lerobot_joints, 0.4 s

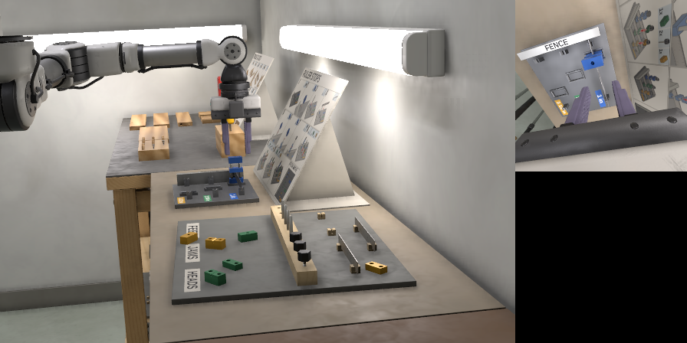R joints -83 96 89 89 84 91 -94, 680 344 105, -1 0 -100, 100 -4 -1, 36. Torso joints 621. Base. Camera 511 -1314 404, 12 97 -21, 99 -14 -5
{"j1.pos": -82.8, "j2.pos": 96.1, "j3.pos": 89.3, "j4.pos": 89.3, "j5.pos": 83.8, "j6.pos": 91.1, "j7.pos": -94.1, "grip.pos": 33, "t1.pos": 620.7, "forward.pos": 0.0, "left.pos": 0.0, "turn_left.pos": 0.0}

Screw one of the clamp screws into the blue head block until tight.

{"j1.pos": -79.3, "j2.pos": 96.7, "j3.pos": 88.8, "j4.pos": 100.8, "j5.pos": 82.9, "j6.pos": 89.9, "j7.pos": -102.9, "grip.pos": 27, "t1.pos": 620.7, "forward.pos": 0.0, "left.pos": 0.0, "turn_left.pos": 0.0}
